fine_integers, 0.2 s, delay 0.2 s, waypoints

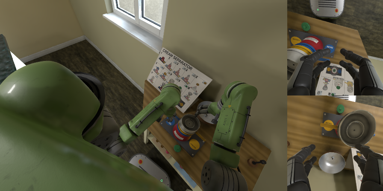R 500 -90 998, 0 0 -100, 0 100 0, 104, tips 19 -59 147, 18 60 147, -18 60 147, -18 -61 147. L 393 117 965, 12 0 -99, -1 100 0, 24, tips 19 20 146, 18 -20 147, -18 -20 146, -18 20 147. Base. Camera 89 43 1597, 44 34 -83, 61 -79 0
49968,-9043,99808,-65,-31381,-10,10355,1885,-5921,14723,1842,6035,14713,-1842,6002,14701,-1842,-6115,14674,39313,11732,96541,-213,30197,38,2410,1881,2011,14650,1842,-2000,14670,-1842,-2038,14647,-1842,2020,14656,0,0,0

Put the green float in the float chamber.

55130,-15508,100018,122,-31427,-28,7625,1883,-4890,14649,1842,4198,14674,-1842,4090,14662,-1842,-4100,14661,36598,8152,97693,-709,29873,52,2441,1879,2018,14634,1842,-2034,14587,-1842,-2009,14681,-1842,2076,14703,-17,20,8
